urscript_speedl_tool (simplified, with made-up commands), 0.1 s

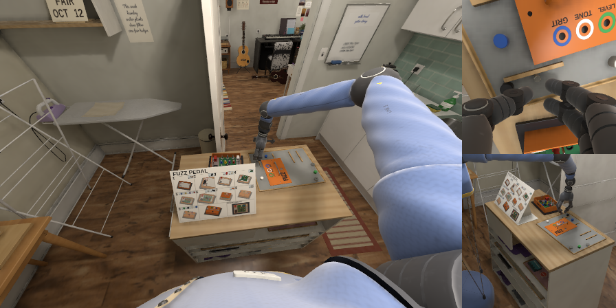R 181 795 725, -8 99 -9, -17 -10 -98, 15, tips 0 -19 177, 15 18 178, -15 18 178. Base. Camera 861, 0 73 68, 100 0 0

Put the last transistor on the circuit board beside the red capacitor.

speedl(in_tool([0.003, -0.005, 0.051, 0.00, 0.00, 0.00]), a=5)
rq_move(230)
set_thumb([0.000, 0.000, 0.000])
set_index([0.000, 0.000, 0.000])
set_middle([0.000, 0.000, 0.000])
set_base([0.000, 0.000, 0.00])
